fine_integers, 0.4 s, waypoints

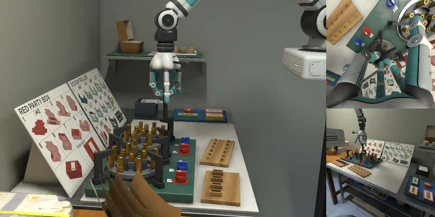R 606 167 256, -1 3 -100, 99 -15 -1, 6, tips 0 -11 146, 94 -30 144, 7 10 145, -6 9 146, -94 -30 144. Base. Camera 497 1464 525, 8 -97 -24, -100 -9 2
60624,16667,25569,-23641,-20290,-223,647,0,-1056,14598,9364,-3035,14366,666,990,14535,-633,925,14601,-9369,-3034,14363,0,0,0

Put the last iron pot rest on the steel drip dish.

68157,9347,25756,-18778,-24819,-132,0,0,968,13196,9353,-3037,14373,-185,-400,13540,186,-759,13401,-9357,-3036,14370,1,12,2
